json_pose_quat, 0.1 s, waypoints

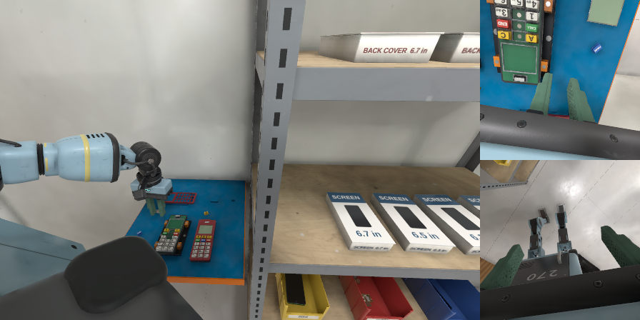R 263 -141 358, 0 0 -100, 0 -100 0, 110. L 336 562 60, -7 -3 -100, -51 86 1, 23. Base. Head 39 32. Camera 151 56 547, 66 54 -52, 63 -78 0
{"right": {"position": [0.263, -0.141, 0.358], "rotation": [0.002, 1.000, 0.000, -0.002], "gripper": 0.110}, "left": {"position": [0.336, 0.562, 0.060], "rotation": [0.039, 0.265, -0.963, 0.007], "gripper": 0.023}, "base": [0.000, 0.000, 0.000], "head": [0.681, 0.550]}

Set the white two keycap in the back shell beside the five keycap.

{"right": {"position": [0.264, -0.141, 0.358], "rotation": [0.000, 1.000, 0.000, 0.000]}, "left": {"position": [0.347, 0.587, 0.055], "rotation": [0.023, 0.253, -0.967, 0.000]}, "base": [0.000, 0.000, -0.001], "head": [0.675, 0.551]}
